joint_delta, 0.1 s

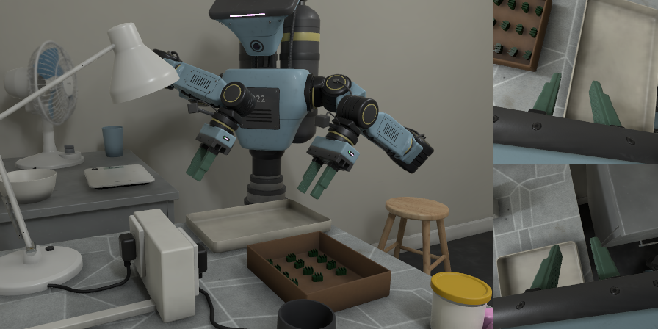R joints 105 1 -110 79 -100 92 122, 527 -29 845, 39 -39 -83, -71 -70 0, 41. L joints 45 47 -29 104 -109 82 -10, 524 250 829, 41 -41 -81, -71 -71 0, 40. Torso joints 119. Camera 1414 404 1084, -92 -31 -22, -32 95 0

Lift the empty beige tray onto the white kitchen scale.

R481490492486488487503500 L493498497496495491496500
